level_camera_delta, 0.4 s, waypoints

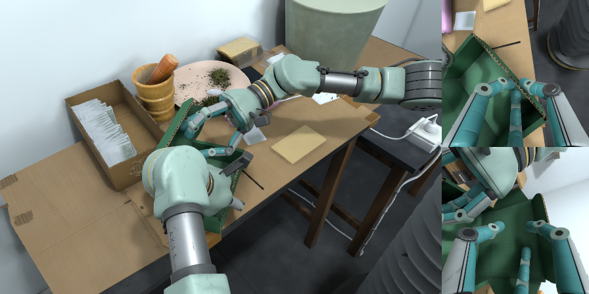R -61 472 471, -82 27 -51, -56 -59 58, 54, tips 0 -30 147, 25 13 146, -24 39 146. L -3 577 404, 29 86 42, 84 -2 -54, 11, tips 0 16 148, 10 -2 145, -13 -6 146. Base. Camera 619, -1 72 69, 100 2 0

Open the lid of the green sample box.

R500500500500500500491i501502500m501480501 L500501500500500500499t500494497i504501501m500500501 B500500500
